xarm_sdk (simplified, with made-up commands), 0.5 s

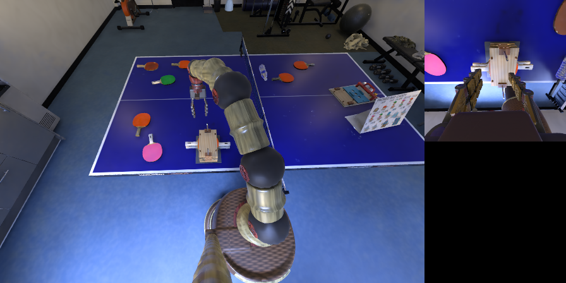R 668 237 319, -24 -1 -97, 3 -100 0, 64. Base. Head -3 60. Camera 47 190 1038, 49 -3 -87, -5 -100 0
arm.set_servo_cartesian([668.1, 237.3, 318.6, 179.8, 13.8, 1.5])
arm.set_gripper_position(413)
base.move(0.0, 0.0, 0.0)
head.move(-2.8, 60.3)

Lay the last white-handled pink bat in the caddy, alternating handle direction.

arm.set_servo_cartesian([641.8, 353.3, 329.1, 179.8, 5.8, 8.3])
arm.set_gripper_position(362)
base.move(0.2, 0.0, 0.0)
